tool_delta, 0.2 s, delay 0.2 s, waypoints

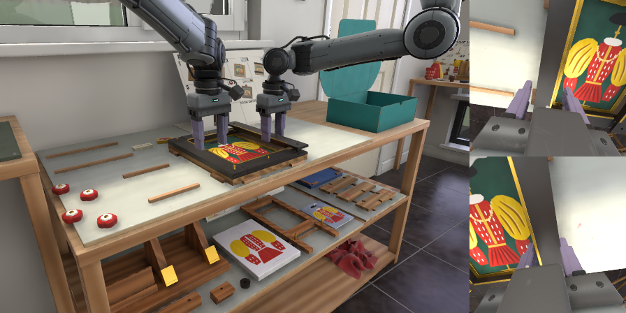R 110 271 865, 0 100 0, 79 0 62, 43. L -61 245 730, 0 100 0, 79 0 61, 57. Base. Camera 326, 0 36 93, 100 1 0

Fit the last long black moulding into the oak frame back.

R500499502500500500487 L500500500500500502500 B500500500
